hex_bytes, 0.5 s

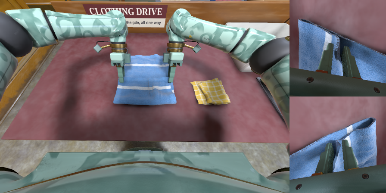R 123 371 294, -1 86 -51, -2 -51 -86, 18. L -110 375 296, -2 86 -52, 2 52 86, 18. Base. Head 0 62. Camera 407, 0 88 47, 100 0 0

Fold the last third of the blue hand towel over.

80073079CB0F806800D627F88D179C4F47F37FDD61800800800800800
